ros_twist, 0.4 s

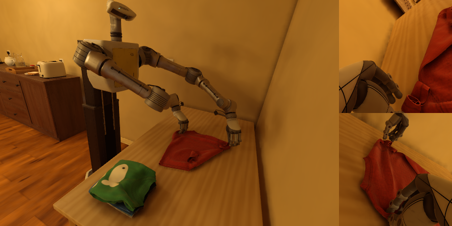R 479 148 777, 3 -2 -100, 88 -48 4, 0, tips 18 48 131, 27 59 136, 6 58 134, -11 54 132. L 801 138 803, 14 -1 -99, -46 89 -7, 23, tips 15 -31 135, 25 -70 136, 6 -70 135, -12 -70 131. Base. Camera 777 -768 1313, -37 84 -39, 90 43 8

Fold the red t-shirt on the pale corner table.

right_twist: {linear: {x: 0.000, y: 0.000, z: 0.000}, angular: {x: 0.00, y: 0.00, z: 0.00}}
right_gripper: {position: 0.000}
right_thumb: {thumb_x: 0.000, thumb_y: 0.000, thumb_z: 0.000}
right_index: {index_x: 0.000, index_y: 0.000, index_z: 0.000}
right_middle: {middle_x: 0.000, middle_y: 0.000, middle_z: 0.000}
right_ring: {ring_x: 0.000, ring_y: 0.000, ring_z: 0.000}
left_twist: {linear: {x: -0.007, y: 0.024, z: 0.041}, angular: {x: 0.02, y: 0.07, z: -0.20}}
left_gripper: {position: 0.031}
left_thumb: {thumb_x: -0.002, thumb_y: 0.010, thumb_z: -0.001}
left_index: {index_x: 0.000, index_y: -0.008, index_z: 0.000}
left_middle: {middle_x: 0.000, middle_y: -0.011, middle_z: 0.000}
left_ring: {ring_x: 0.000, ring_y: -0.012, ring_z: 0.000}
cmd_vel: {linear: {x: 0.000, y: 0.000}, angular: {z: 0.000}}
